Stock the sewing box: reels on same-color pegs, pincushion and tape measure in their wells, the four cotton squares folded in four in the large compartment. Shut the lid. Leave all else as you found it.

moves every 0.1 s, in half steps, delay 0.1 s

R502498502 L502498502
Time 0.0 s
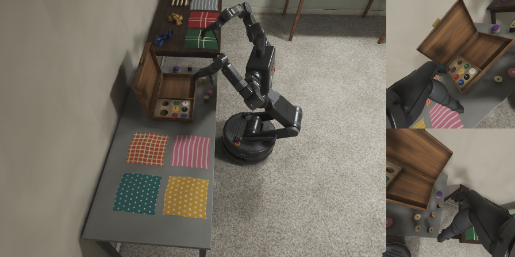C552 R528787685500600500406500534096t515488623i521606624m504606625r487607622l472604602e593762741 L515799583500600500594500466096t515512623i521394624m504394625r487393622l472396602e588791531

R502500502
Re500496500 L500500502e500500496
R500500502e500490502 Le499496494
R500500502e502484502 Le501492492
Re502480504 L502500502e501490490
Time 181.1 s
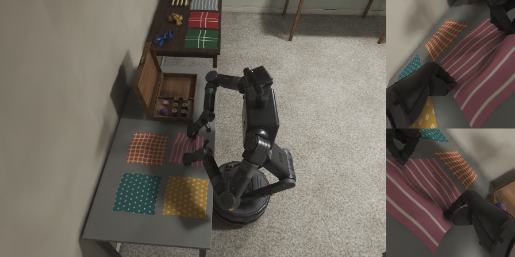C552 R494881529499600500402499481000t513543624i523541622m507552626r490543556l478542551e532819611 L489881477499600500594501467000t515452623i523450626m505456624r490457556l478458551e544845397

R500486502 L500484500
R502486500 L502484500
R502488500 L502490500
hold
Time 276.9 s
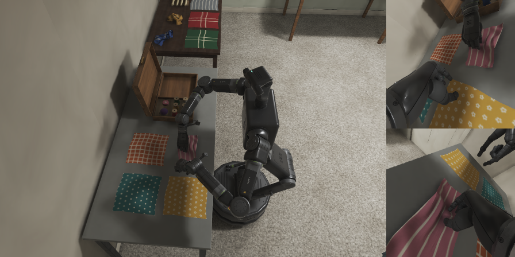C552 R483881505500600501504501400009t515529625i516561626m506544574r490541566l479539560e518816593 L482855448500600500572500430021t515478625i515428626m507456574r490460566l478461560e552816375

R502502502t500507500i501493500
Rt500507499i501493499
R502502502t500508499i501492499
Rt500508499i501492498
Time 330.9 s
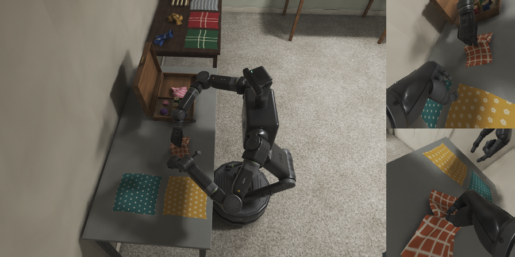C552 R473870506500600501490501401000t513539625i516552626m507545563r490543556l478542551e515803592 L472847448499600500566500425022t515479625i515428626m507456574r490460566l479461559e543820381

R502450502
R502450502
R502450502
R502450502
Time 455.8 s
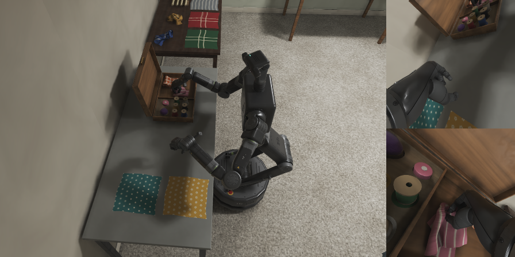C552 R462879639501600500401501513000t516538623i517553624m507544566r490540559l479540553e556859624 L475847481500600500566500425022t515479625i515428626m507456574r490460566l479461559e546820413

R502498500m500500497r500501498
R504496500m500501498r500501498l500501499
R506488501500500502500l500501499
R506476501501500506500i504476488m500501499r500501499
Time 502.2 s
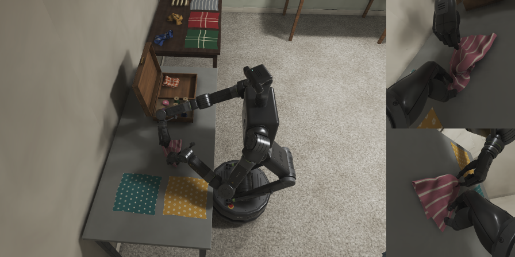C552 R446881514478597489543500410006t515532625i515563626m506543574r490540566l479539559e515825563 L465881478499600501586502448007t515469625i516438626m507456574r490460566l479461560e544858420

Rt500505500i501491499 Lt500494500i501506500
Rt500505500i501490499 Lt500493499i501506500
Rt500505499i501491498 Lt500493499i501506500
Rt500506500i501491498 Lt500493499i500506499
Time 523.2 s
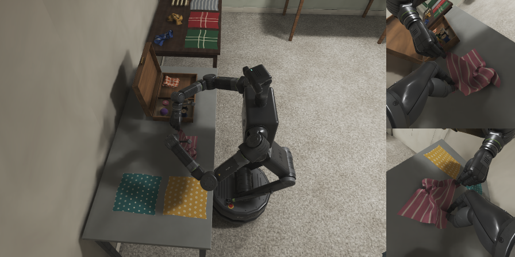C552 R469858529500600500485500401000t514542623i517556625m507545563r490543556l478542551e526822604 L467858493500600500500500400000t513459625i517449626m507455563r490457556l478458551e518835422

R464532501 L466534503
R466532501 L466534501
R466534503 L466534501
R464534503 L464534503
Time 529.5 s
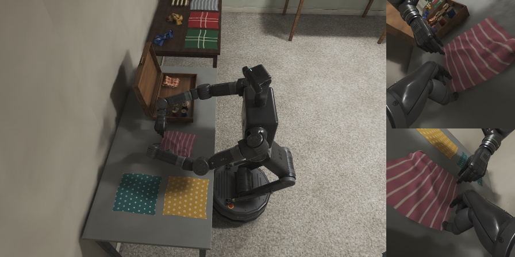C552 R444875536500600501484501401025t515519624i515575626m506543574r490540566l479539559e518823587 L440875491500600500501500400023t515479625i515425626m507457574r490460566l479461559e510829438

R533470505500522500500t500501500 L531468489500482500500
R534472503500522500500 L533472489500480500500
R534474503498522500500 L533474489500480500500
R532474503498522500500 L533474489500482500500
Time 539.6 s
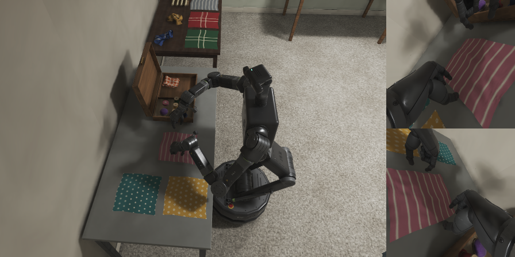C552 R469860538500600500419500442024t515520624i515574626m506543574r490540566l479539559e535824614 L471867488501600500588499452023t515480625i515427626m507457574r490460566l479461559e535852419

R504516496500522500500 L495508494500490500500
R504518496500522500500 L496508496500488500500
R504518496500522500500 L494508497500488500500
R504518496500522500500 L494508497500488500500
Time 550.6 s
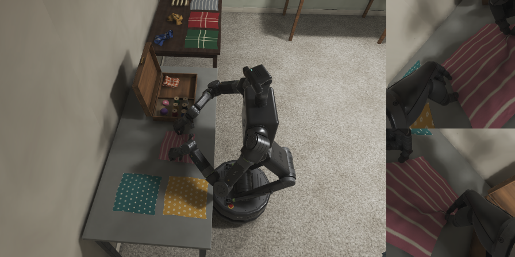C552 R471877536501600500401501490000t516539625i516553626m506545563r490543556l478542551e536837607 L467878485501600500596499472023t515480624i515427625m507457574r490460566l479461559e538856422

L502494500
hold
hold
hold
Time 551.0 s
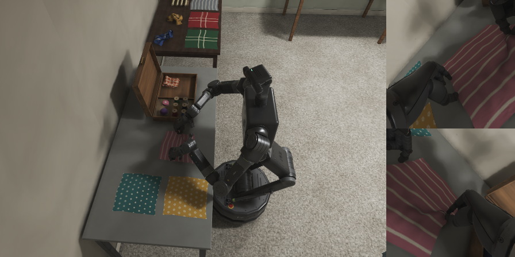C552 R471877536501600500401501490000t516539625i516553626m506545563r490543556l478542551e536837607 L467877485501600500596499472023t515480624i515427625m507457574r490460566l479461559e538856422

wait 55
L502500502
L502502504500498502500
L503506506500496502500
L503508510
L501510510500496500500
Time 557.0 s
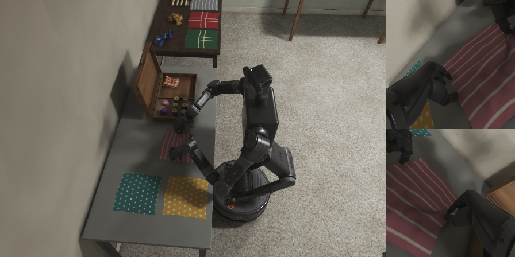C552 R471877536501600500401501490000t516539625i516553626m506545563r490543556l478542551e536837607 L467878486500600500597500474023t515480624i515427625m507457574r490460566l479461559e539856423

L501510510
L503506508
L503502506500498502500
L502500502
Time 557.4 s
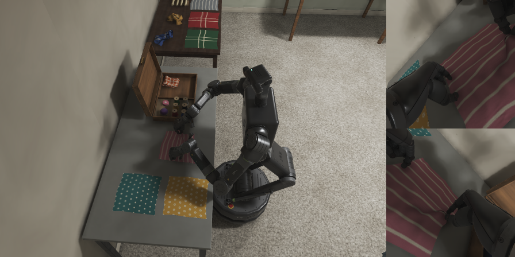C552 R471877536501600500401501490000t516539625i516553626m506545563r490543556l478542551e536837607 L467880488500600500597500476023t515480624i515427625m507457574r490460566l479461559e539857425

hold
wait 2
L502500500
L502502500
L502504500
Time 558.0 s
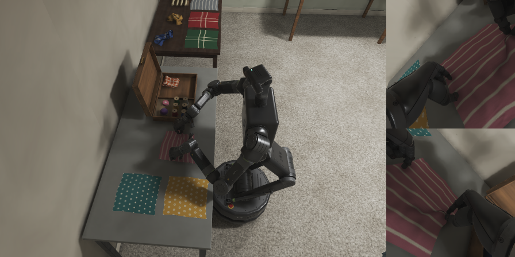C552 R471877536501600500401501490000t516539625i516553626m506545563r490543556l478542551e536837607 L467881488500600500597500476023t515480624i515427625m507457574r490460566l479461559e539858425

L502504500
L502504500
L502504500
L502504500
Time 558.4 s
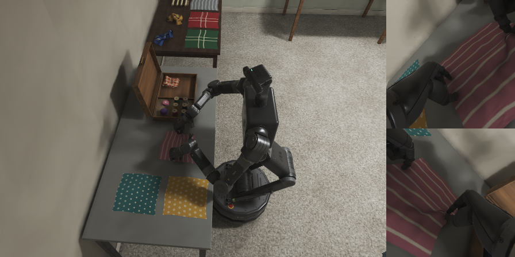C552 R471876536501600500401501490000t516539625i516553626m506545563r490543556l478542551e536837607 L467882488500600500597500476023t515480624i515427625m507457574r490460566l479461559e540858425

Lt501500500
Li500500501
Lt501497500i500502500r500500499
Lt501492499i501506499m500500498r500500497l500500498
Lm500500497
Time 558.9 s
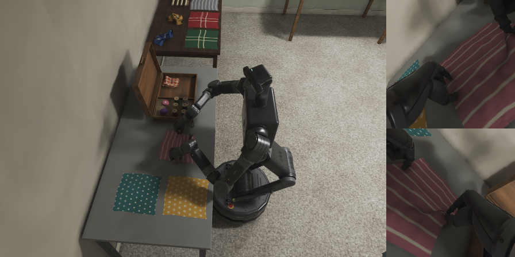C552 R471877536501600500401501490000t516539625i516553626m506545563r490543556l478542551e536837607 L467882488500600500597500476020t515478624i515429625m507457573r490460565l479461559e540858425

Lt500496500i500503500m500500497r500500497l501500497
Lm500500497r500500497
Lt500501501i500499501r500499498l500499498
Ll500499500
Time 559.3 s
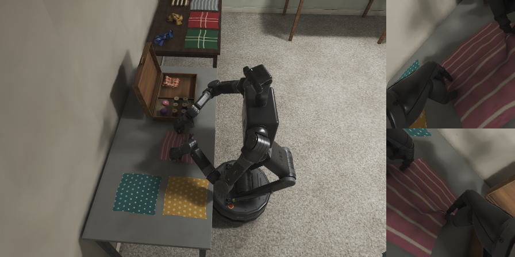C552 R471876536501600500401501490000t516539625i516553626m506545563r490543556l478542551e536837607 L467882488500600500597500476014t515474624i516432625m507457569r491459561l479460556e540858425

Lt500494499i500505499m500500501r499499501l500500501
Lt501484496i501515496m500499500r499499500l500501500
Lt502475492i503524492m500499498r500499498l500500498
Lt503477492i504522492m500500497
Lt502484494m500500497r500499497l501499498
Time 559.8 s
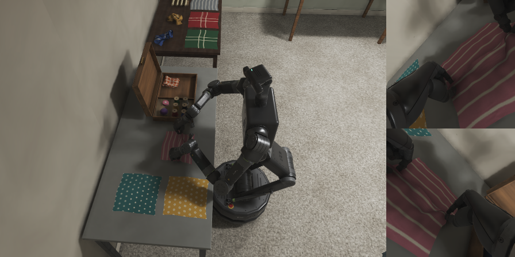C552 R471877536501600500401501490000t516539625i516553626m506545563r490543556l478542551e536837607 L467882488500600500597500476000t516460621i517445621m507456568r490459561l478460555e540858425

L502500500i502515494m500500497l501499498
L502502500t501483493i501516493m500500497r500499497l500499498
Lt501482492i502518492m500499498l500500498
Lt502481492i503519492m500499498r500499498l500499498
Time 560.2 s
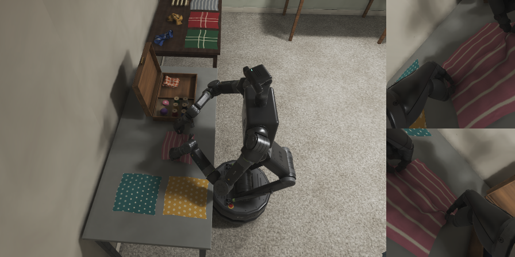C552 R471876536501600500401501490000t516539625i516553626m506545563r490543556l478542551e536837607 L467882488500600500597500476000t517459621i518445623m507456564r490458558l479459552e540858425

Ll500499499
Lt503480491
Lt503479491i504520491
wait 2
R500496500 L502500498t503478490i504521490
R498490500 L500496498
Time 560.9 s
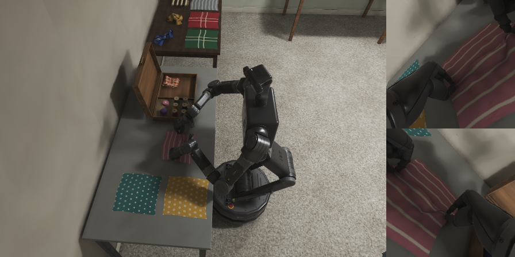C552 R471876536501600500401501490000t516539625i516553626m506545563r490543556l478542551e536837607 L467882488500600500597500476000t516460622i517446623m507455563r490457556l478458551e540858425

R494482501500500502500 L496486498
R490476501 L492476499
R488470501500500502500 L490466499500502500500
R486466503500500502500 L488462499t503477490
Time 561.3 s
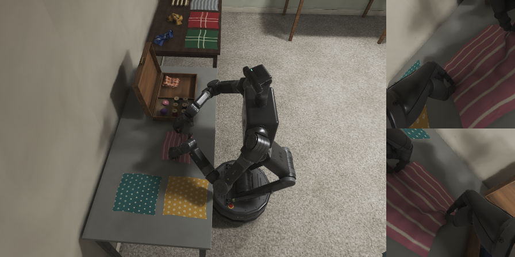C552 R468871537500600500401500490000t516539625i516553626m506545563r490543556l478542551e535835606 L465877487500600500597500475000t516460622i517446624m507455563r490457556l478458551e537857425

R486464501 L488460499500502502500
R486462501500500502500 L488460499
R486462501 L490460499
R486462503500500502500 L488458497500502502500i504522489
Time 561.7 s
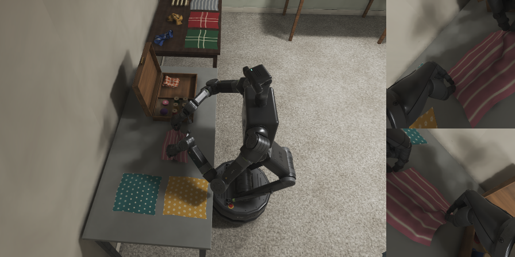C552 R465865537499600500401499490000t516539625i516553626m506545563r490543556l478542551e532832606 L462871487499600500597501475000t516460623i517446624m507455563r490457556l478458551e533854426

R486464503500500502500 L488460497
R486464503e488478501 L488462497
R484464502500500502500 L488462499
R484464502 L488460499500502502500
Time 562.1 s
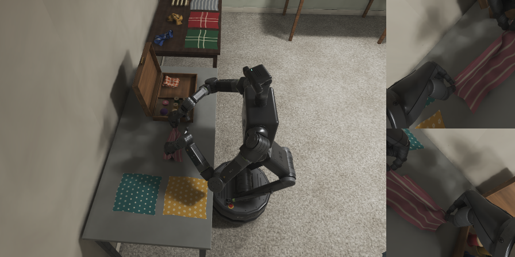C552 R461857538497600500401497490000t516539625i517553626m506545563r490543556l478542551e530828606 L459862487499600501596502474000t516460623i517446624m507455563r490457556l478458551e529850427

R486466501498500504500 L488460497
R484464502 L486460497
R484466502500500504500 L486462499500500502500
R482466502500500504500 L486464499500502504500
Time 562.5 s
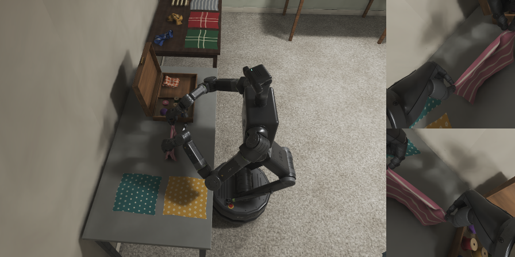C552 R458851538495600500401495490000t516539625i517553626m506545563r490543556l478542551e527825605 L456854487497600501596503473000t516460623i517446624m507455563r490457556l478458551e525847428

R480468502501500506500 L484464500
R480470502499500506500t503530486 L482464500500500504500
R478476502499500506500 L480466500501500506500
R474482502499500508500 L478470500503500506500
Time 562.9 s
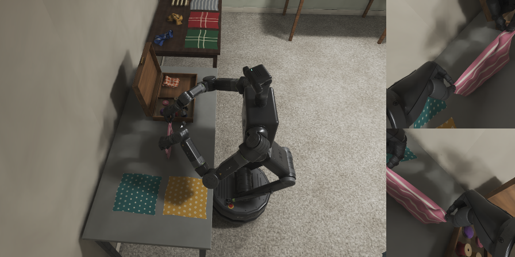C552 R454846538492600499401491490000t516539625i517553626m506545563r490543556l478542551e526823604 L452848487495600501596505472000t516460623i517446624m507455563r490457556l478458551e522843429

R476496502499500510500 L474478500503500508500
R482508502499500510500 L474490500503500510500
R498520500499500510500 L480504502503500510500
R512524499499500510500 L492516501503500512500
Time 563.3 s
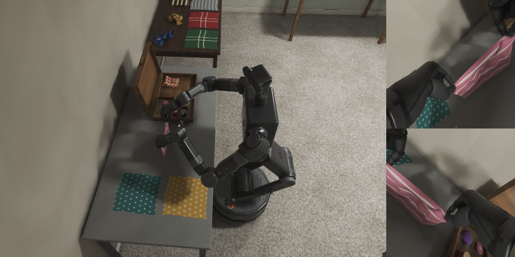C552 R449847539485599498402485490000t516539625i517553626m506545563r490543556l478542551e526824604 L446846487489599503595512472000t515460623i517446624m507455563r490457556l478458551e521843430

R520526498499500510500 L508524499503500512500
R524524500499500508500 L520526498503500510500
R526524500499500508500 L524526498503500508500
R526524500499500508500e519514514 L526526498503500508500
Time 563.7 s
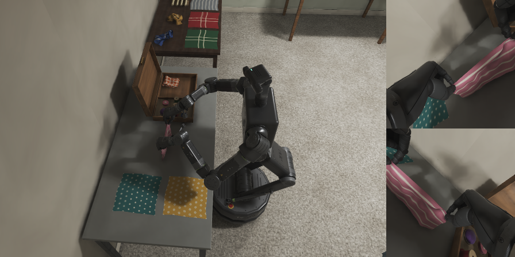C552 R453852538479598498403478490000t516539625i517553626m506545563r490543556l478542551e531829606 L449852487482598505594519473000t515460623i517446624m507455563r490457556l478458551e526848427

R524524498499500508500 L526526498503500508500t503477490
R524526498499500508500 L526526498501500508500
R524526500501500508500 L526526498501500508500
R526524500501500508500 L526526500503500508500
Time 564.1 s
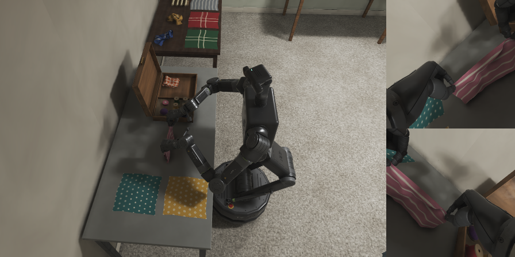C552 R458858538473596497404473490000t516539625i517553626m506545563r490543556l478542551e535833609 L453857487477597506593524473000t515459623i516445624m507455563r490457556l478458551e533853424

R526524498499500506500 L526526500503500508500t503477489
R526524498499500506500 L526526498503500508500
R526524500499500508500 L526526498503500508500
R526524500499500508500 L528526497503500508500i505523489
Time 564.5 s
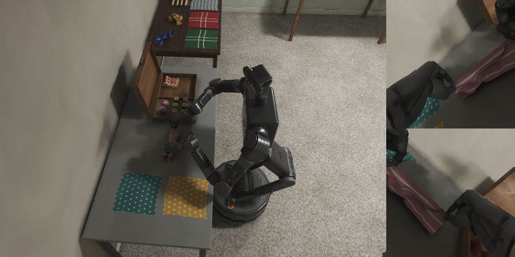C552 R463864538467594497406467490000t516539625i517553626m506545563r490543556l478542551e540837611 L459864486471595509592531474000t515459623i516445624m507455563r490457556l478458551e541857421

R526524498499500508500 L528526499501500508500e536514482
R526524498499500508500 L528526497501500508500
R526526500501500508500 L528526497503500508500
R526522500501500508500 L528524497503500508500
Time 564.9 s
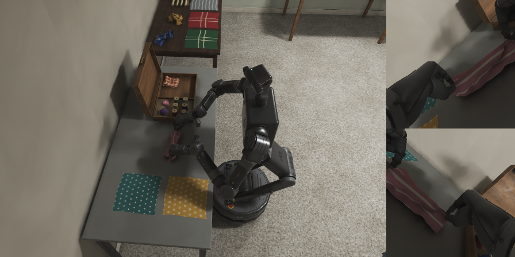C552 R467869537463593496408463490000t516539625i517553626m506545563r490543556l478542551e545841612 L463869486466594510590535474000t515459623i516445624m507455563r490457556l478458551e549860418

R528522499499500506500 L528522497503500508500i505524488
R530520497499500506500e523512508 L530520497503500508500
R532520497499500508500 L530520497503500508500
R530518497499500508500 L532520499501500508500t503476489
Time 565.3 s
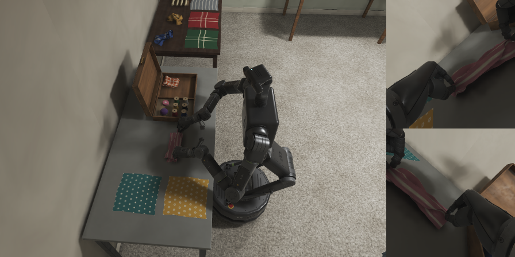C552 R473873537458591496410458490000t516539625i517553626m506545563r490543556l478542551e551844613 L469873485461591511588541475000t515459623i516445624m507455563r490457556l478458551e558862416

R532518499499500506500 L532520499501500508500
R532516499501500506500 L534518499503500508500
R534516499501500506500 L534516497503500506500
R532514497499500506500 L534516497501500506500
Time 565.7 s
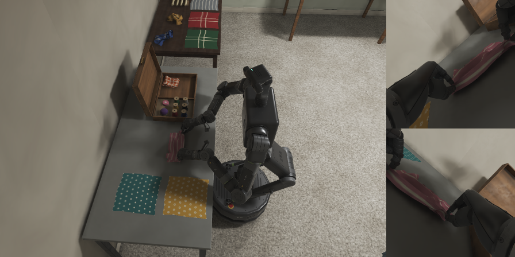C552 R480877537454589495412454490000t516539625i517553626m506545563r490543556l478542551e556847614 L476877485456589513586546475000t515459623i516445624m507455563r490457556l478458551e567864414

R528514497499500506500 L530514497501500506500
R524512498501500506500 L526512500503500506500
R518508498500500504500 L518508498
R510504499 L512506499
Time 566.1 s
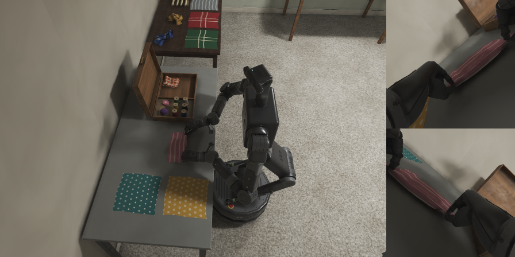C552 R485879536450587495414450491000t516539625i517553626m506545563r490543556l478542551e561850614 L481880485453587514584549476000t515459623i516445624m507455563r490457556l478458551e575865414

R504502500e500496504
Re496496502
hold
hold
